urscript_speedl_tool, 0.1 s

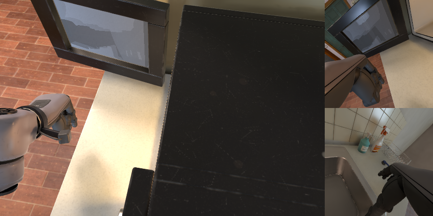R -136 437 -658, 4 100 -1, 30 -2 -95, 96, tips 15 -12 123, 26 105 124, 5 106 125, -16 106 122, -40 102 103. L -211 518 274, 7 100 6, 0 6 -100, 0, tips 21 -44 81, 20 -48 125, 5 -43 74, -11 -40 67, -27 -38 60. Base. Camera 543, 3 85 53, 100 -3 0

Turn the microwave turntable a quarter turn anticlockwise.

speedl(in_tool([0.000, 0.000, 0.000, 0.00, 0.00, 0.00]), a=5) # right
rq_move(0) # right
set_thumb([0.000, 0.000, 0.000]) # right
set_index([0.000, 0.000, 0.000]) # right
set_middle([0.000, 0.000, 0.000]) # right
set_ring([0.000, 0.000, 0.000]) # right
set_little([0.000, 0.000, 0.000]) # right
speedl(in_tool([0.008, -0.102, -0.026, 0.51, 0.27, 0.38]), a=5) # left
rq_move(255) # left
set_thumb([0.000, 0.000, 0.000]) # left
set_index([0.000, 0.000, 0.000]) # left
set_middle([0.000, 0.000, 0.000]) # left
set_ring([0.000, 0.000, 0.000]) # left
set_little([0.000, 0.000, 0.000]) # left
set_base([0.000, 0.000, 0.00])
